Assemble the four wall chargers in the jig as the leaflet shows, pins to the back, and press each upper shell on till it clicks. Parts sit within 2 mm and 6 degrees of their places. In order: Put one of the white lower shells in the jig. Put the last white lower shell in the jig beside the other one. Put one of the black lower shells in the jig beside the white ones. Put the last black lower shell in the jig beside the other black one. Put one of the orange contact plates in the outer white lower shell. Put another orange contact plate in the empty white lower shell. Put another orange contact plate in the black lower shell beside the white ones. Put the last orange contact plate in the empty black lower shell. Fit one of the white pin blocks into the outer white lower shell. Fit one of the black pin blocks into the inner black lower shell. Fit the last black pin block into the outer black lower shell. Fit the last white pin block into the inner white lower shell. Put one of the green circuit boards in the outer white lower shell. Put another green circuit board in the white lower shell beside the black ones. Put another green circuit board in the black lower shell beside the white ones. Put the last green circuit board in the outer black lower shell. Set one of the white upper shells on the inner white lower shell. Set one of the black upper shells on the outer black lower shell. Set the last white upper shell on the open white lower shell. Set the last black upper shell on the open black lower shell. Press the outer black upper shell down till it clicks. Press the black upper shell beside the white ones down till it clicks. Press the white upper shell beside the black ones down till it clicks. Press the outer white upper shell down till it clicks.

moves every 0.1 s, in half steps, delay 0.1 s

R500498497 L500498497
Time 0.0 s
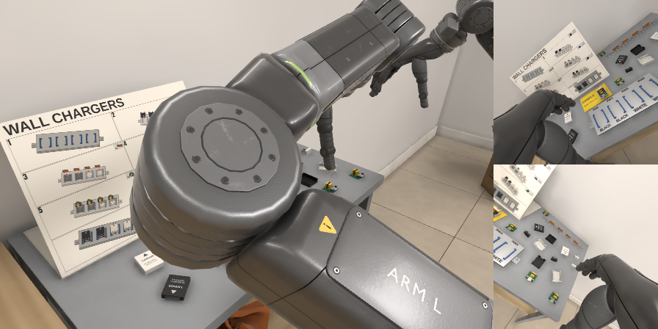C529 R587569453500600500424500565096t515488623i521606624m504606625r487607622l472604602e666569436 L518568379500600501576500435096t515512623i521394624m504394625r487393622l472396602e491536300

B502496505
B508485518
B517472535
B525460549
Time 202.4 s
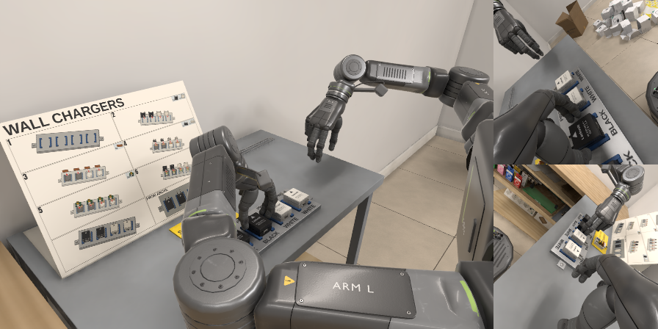C529 R552612468500600500434500425067t515506625i524588626m506588625r490540566l478539560e642571483 L505624411500600501431500427049t515486624i524422625m506421626r490459560l478460555e492582319

L503464498l501501504
L502476499
Lr500499501
L500496497r500499501
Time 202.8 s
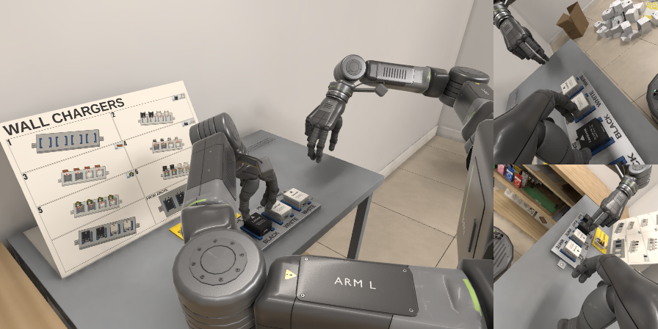C529 R552612468500600500434500425067t515506625i524588626m506588625r490540566l478539560e642571483 L505619411500600501431500428049t515485624i524422625m506421626r490461564l479461559e492580319

Lr500499501
hold
Lr500500501
L499498496t500497500i500503500m500503500
L489498481t500491500i500508500m500509500
L478498469t500488500i500512500m500512500
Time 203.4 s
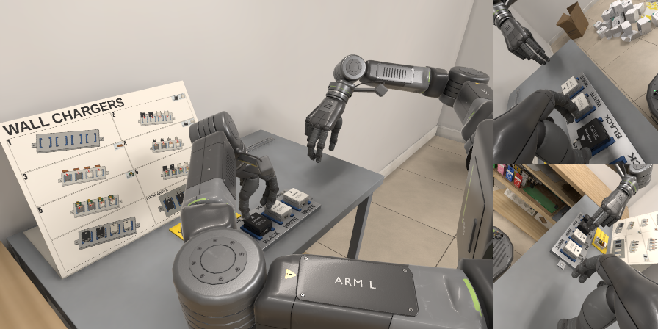C529 R552612468500600500434500425067t515506625i524588626m506588625r490540566l478539560e642571483 L505618410500600501431500428043t515482625i524425625m506424626r490460566l479461559e492580318

L481498469t500488500i500512500m500513500
L491498484t500489500i500512500m500513500
Lt500489500i500506500m500506500
L499498496t500496500i500506500m500506500
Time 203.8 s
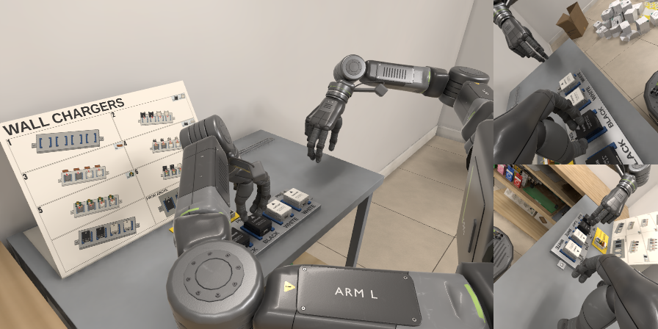C529 R552612467500600500434500425067t515506625i524588626m506588625r490540566l478539560e642571483 L502619406500600501431500427016t515470625i524438626m506439626r490460566l479461559e491581315

L479498471500498500500t500495500i500504500
L462498446t500497499i500503499m500503499e495498455
L465498451t501491497i499505498m500505497r500499498l500500498
L484500474t500499500i500501500m500501500r499500500l500500501
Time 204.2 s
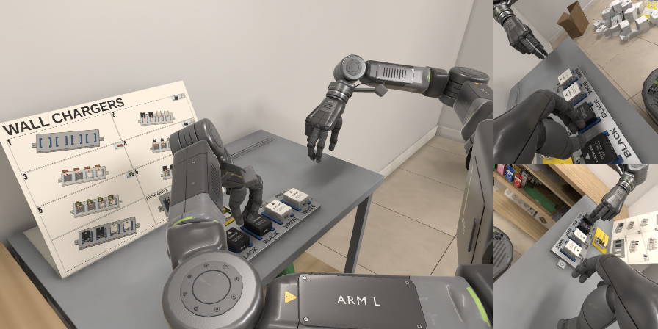C529 R552612468500600500434500425067t515506625i524588626m506588625r490540566l478539560e642571483 L497619400500600501432500427005t515463624i524443625m506443625r490460566l479461559e491581310

L491510484i500499501m500499501r500500501l500500501
L485520479497498500500r500500501l500500501
L487524478
L494522487
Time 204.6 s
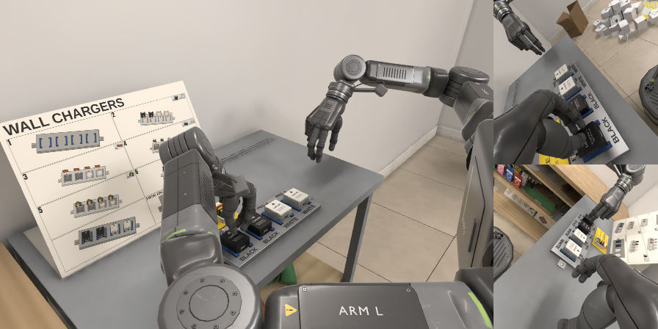C529 R552612468500600500434500425067t515506625i524588626m506588625r490540566l478539560e642571483 L494622396500600500432500426005t515463625i524443626m506443625r490460566l479461560e491582306

L499520496
L502520499
L502526499
L500530497
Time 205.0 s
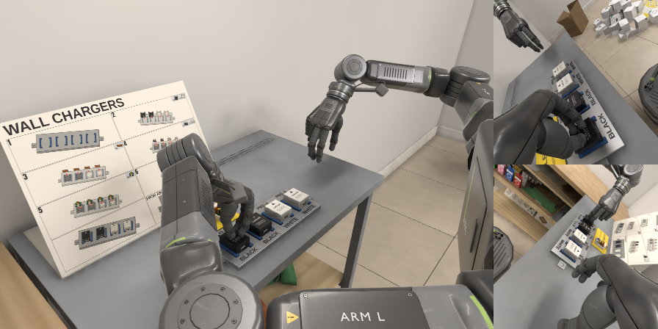C529 R552612467500600500434500425067t515506625i524588626m506588625r490540566l478539560e642571483 L494623396500600500432500426005t515463625i523444625m506444625r490460566l478461560e491583306

L500530497
hold
hold
L500512497t500501500i501497500m500498500
L502494499m500497500
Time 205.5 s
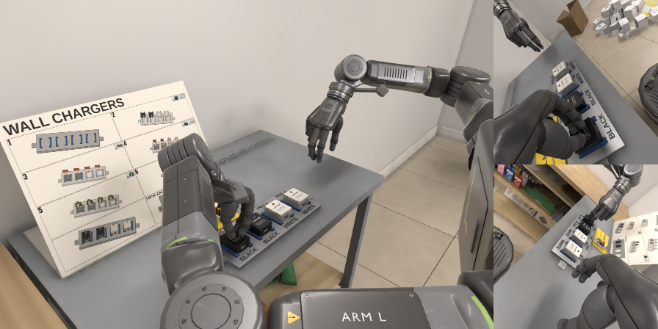C529 R552612467500600500434500425067t515506625i524588626m506588625r490540566l478539560e642571483 L494623396499600500433500426005t515464624i523444625m506443625r490460566l478461560e491583306

L510478507t500502500i501497500
L523466523e498478518
L545470542i499500500m500501500e501478536
L560486558m500501500e504488551
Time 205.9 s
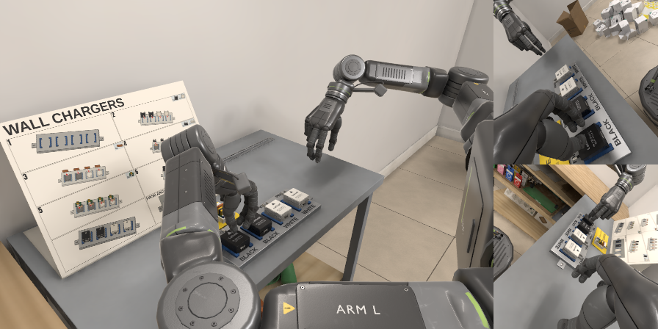C529 R552612468500600500434500425067t515506625i524588626m506588625r490540566l478539560e642571483 L497619399500600499432500426010t515465624i524441625m506441625r490460566l478461560e491582308

L555508554e507504551
L539522541i500501500e507510537
L517526517
L508522504
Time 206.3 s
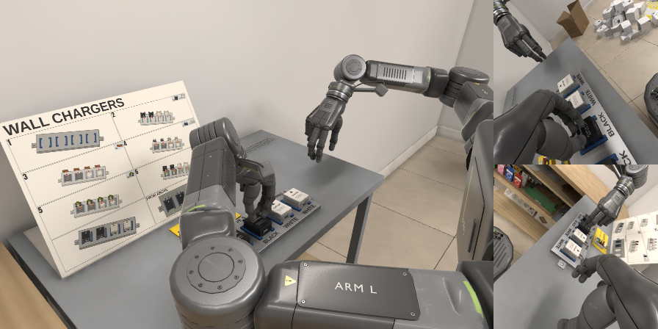C529 R552612468500600500434500425067t515506625i524588626m506588625r490540566l478539560e642571483 L506621409500600499432500426009t515465624i523441625m506442625r490460566l478461560e492581316

L502520496
L502522496t500499500
L500526497
L500530497
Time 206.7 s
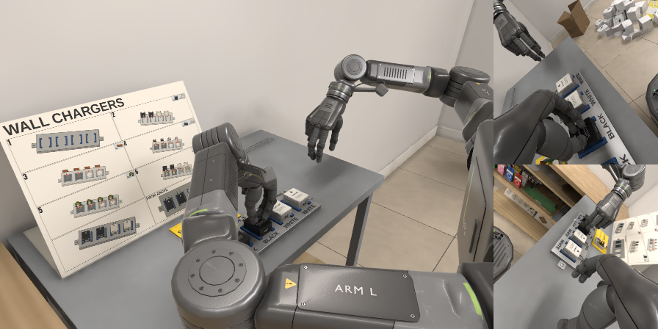C529 R552612467500600500434500425067t515506625i524588626m506588625r490540566l478539560e642571483 L506623409500600500433500426009t515466624i523442625m506442625r490460566l478461560e492582317

L500530497t501499500
hold
Lt501498500i500499500
Li501498501
hold
L499520496t501499500i501496501m501497500
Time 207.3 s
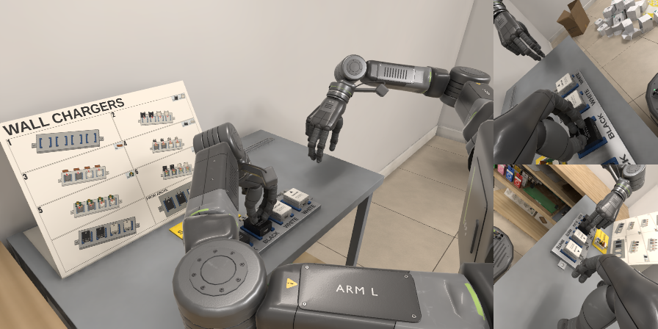C529 R552612467500600500434500425067t515506625i524588626m506588625r490540566l478539560e642571483 L506623409499600500433500426009t515466624i524443625m506442625r490460566l478461560e492582317

L499502496t501500500m501496501
L507486503i500495501m500497500
L516472513m500499500
L535466532
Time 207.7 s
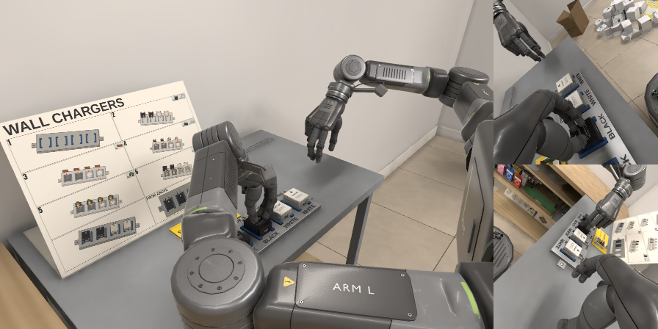C529 R552612468500600500434500425067t515506625i524588626m506588625r490540566l478539560e642571483 L507622410500600499432499426012t516465624i524439626m507439625r490460566l478461560e492582318

L553478551t499501500i500501499m500501500e511480554
L559498559i500502499
L546516548
L527524528i500501500
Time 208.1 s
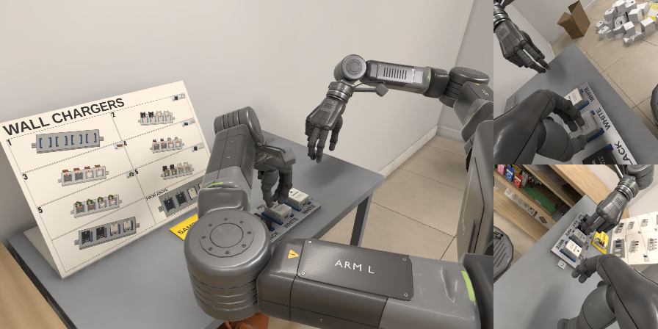C529 R552612468500600500434500425067t515506625i524588626m506588625r490540566l478539560e642571483 L517620421500600499432500426012t515466624i524439625m507440625r490460566l478461560e494579329

L513524511
L504520499
L502520496
L500524497
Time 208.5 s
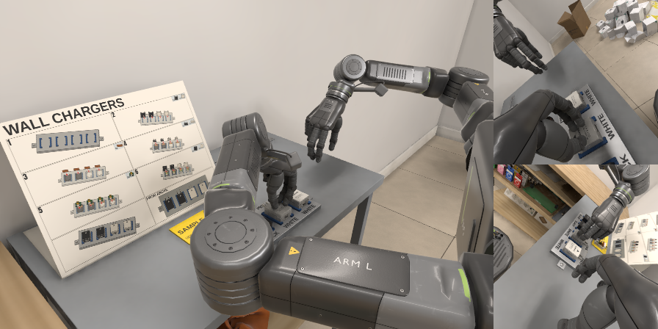C529 R552612467500600500434500425067t515506625i524588626m506588625r490540566l478539560e642571483 L519623422500600500432500426011t515467624i524440625m506440625r490460566l478461560e495581330

L500530497
L500530497
Lt501499501i500499501m500499501
L499530496t501497500i499500500m500501500
Lt501492498i499503499m500503499r500500498l500499498
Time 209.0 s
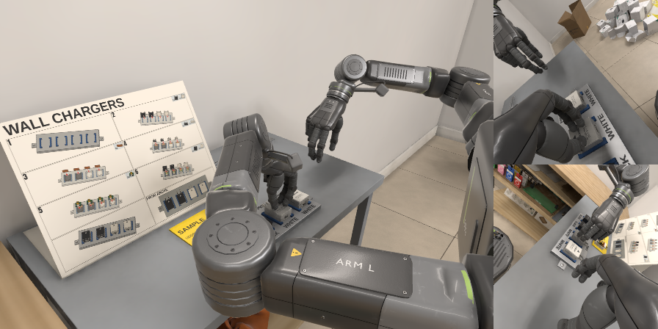C529 R552612467500600500434500425067t515506625i524588626m506588625r490540566l478539560e642571483 L519623422500600500433500426011t515467624i524441625m506441625r490460566l478461560e495582330

L499532496t501489497i499504499m500504498r500500497l501500497
L499528496t502491498i500504499r500500498l501500498
L499512496t501494498i500502499m500499500
L502494499t501498499i500499500m500496501r500500502l500500502
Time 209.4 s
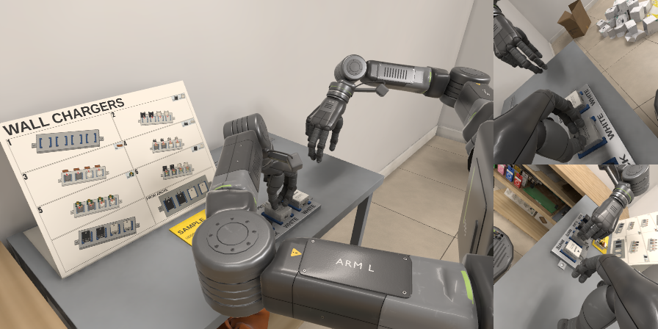C529 R552612467500600500434500425067t515506625i524588626m506588625r490540566l478539560e642571483 L519623422500600500433500426008t514466624i523441625m506444623r490460564l479461557e495582330

L511478509t501503501i500496501m500494502e504484512
L525466521r500500502e509476526
L543470540t500504501l500500501e518478546
L558488557e528488564
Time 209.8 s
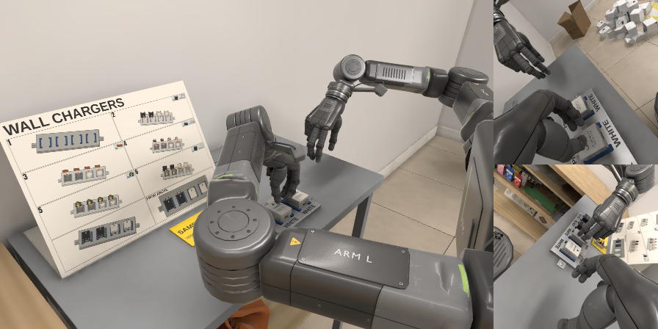C529 R552612468500600500434500425067t515506625i524588626m506588625r490540566l478539560e642571483 L521619425500600499432500426014t515467624i523439625m506439625r490460566l479461559e496579332

L554508555
L538522539501500502500
L520526518
L508522504
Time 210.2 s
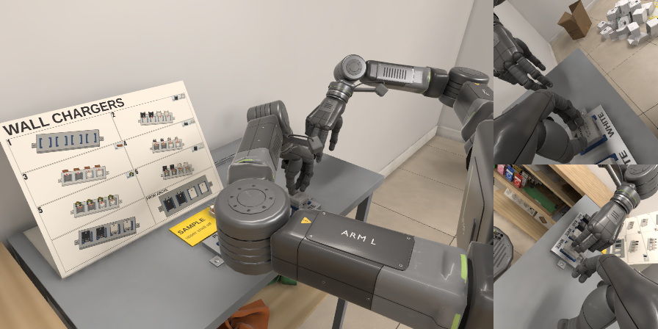C529 R552612468500600500434500425067t515506625i524588626m506588625r490540566l478539560e642571483 L531622435500600499432499427015t515468624i523438625m506438625r490460566l479461560e501579343

L500518497
L499522496
L499528496i501499500
L498532497t500499500
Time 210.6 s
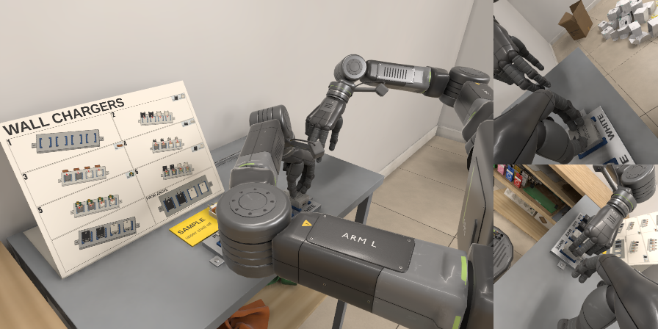C529 R552612467500600500434500425067t515506625i524588626m506588625r490540566l478539560e642571483 L531623436500600501432500426015t515469624i523439625m506438625r490460566l479461560e501580343

hold
hold
hold
L499510496t500501501i500496501m500497501
L498488494t500512501i501487501m500487501
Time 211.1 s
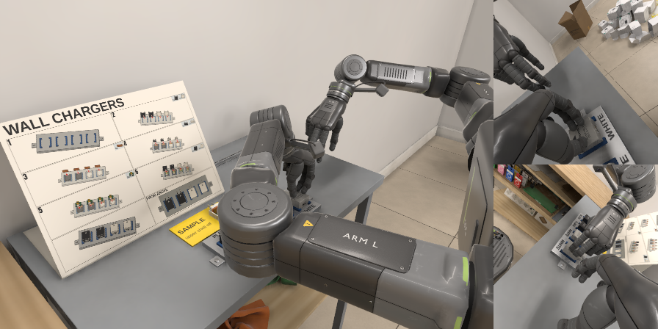C529 R552612467500600500434500425067t515506625i524588626m506588625r490540566l478539560e642571483 L531623436500600500433500426015t515469624i524439625m506439625r490460566l479461560e501580344

L497464492t500523501i502476501m500478501
L491442487t500525500i500476500m500476500
L476428466t500517499m500484499e486460473
L457422442e476458453
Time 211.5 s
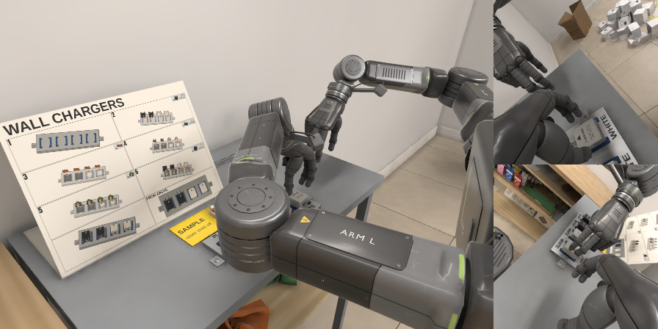C529 R552612468500600500434500425067t515506625i524588626m506588625r490540566l478539560e642571483 L530618435500600500432500426055t515488625i525417626m506418626r490460566l479461560e501578343

L440434422e470470433
L434456414i500499500e470488426
L438472424e476496431
L454480442e484496450
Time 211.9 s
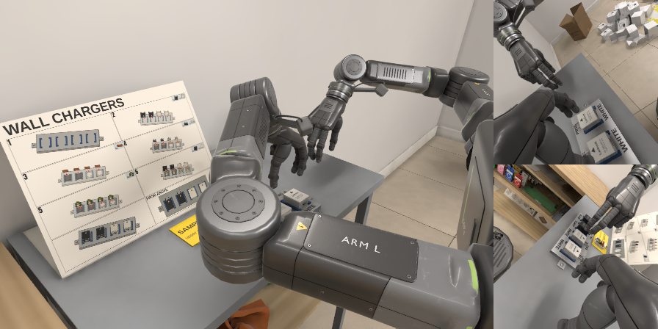C529 R552612468500600500434500425067t515506625i524588626m506588625r490540566l478539560e642571483 L518605420500600500432500426070t515496624i524411625m507411625r490460566l479461560e494572327

L476488466
hold
hold
hold
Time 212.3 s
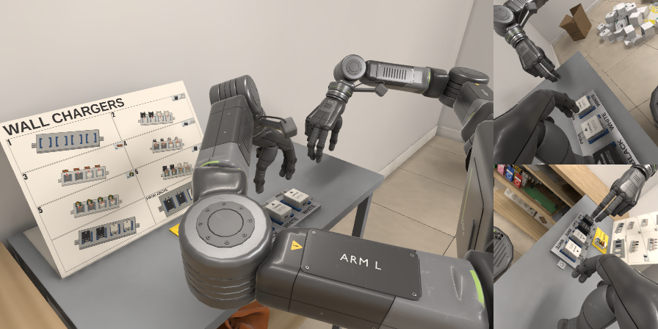C529 R552612468500600500434500425067t515506625i524588626m506588625r490540566l478539560e642571483 L514603414500600500432500426071t515496624i524411625m507411625r490460566l479461560e493571324

hold
L500498497
hold
hold
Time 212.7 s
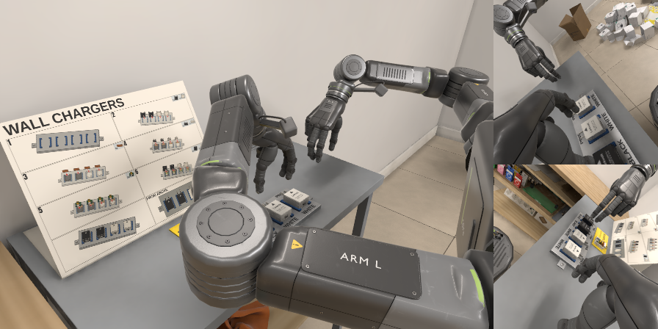C529 R552612468500600500434500425067t515506625i524588626m506588625r490540566l478539560e642571483 L514603415500600500432500426071t515496624i524411625m507411625r490460566l479461560e493571324

hold
hold
hold
hold
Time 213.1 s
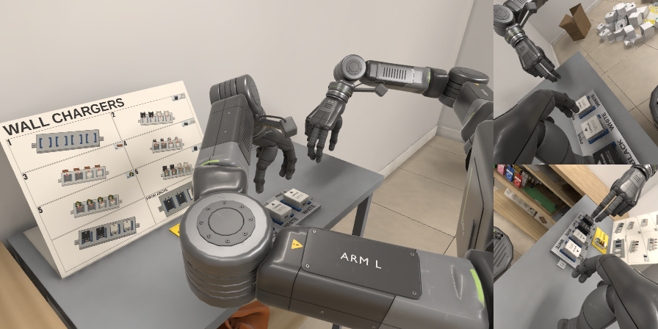C529 R552612468500600500434500425067t515506625i524588626m506588625r490540566l478539560e642571483 L514603415500600500432500426071t515496624i524411625m507411625r490460566l479461560e493571324

done
